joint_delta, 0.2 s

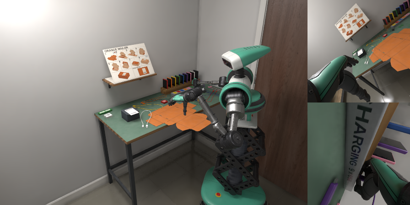R joints 45 53 -33 46 -14 -58 18, 479 -774 889, -44 -80 -41, 87 -48 2, 3, tips 16 35 106, 18 61 108, 6 45 63, -10 43 56, -22 41 51. L joints -8 56 53 132 92 -85 -6, 370 343 1125, 24 -13 -96, -84 46 -27, 96, tips 15 12 123, 21 -106 124, 4 -106 125, -13 -107 122, -28 -104 102. Torso joints 269. Base. Camera -9 1572 1763, 37 -83 -42, -92 -39 -4

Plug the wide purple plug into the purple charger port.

R497505502510504494495501t500499500i500501500m500499501r499500500l501500501 L500501500500500500500500 B500500500
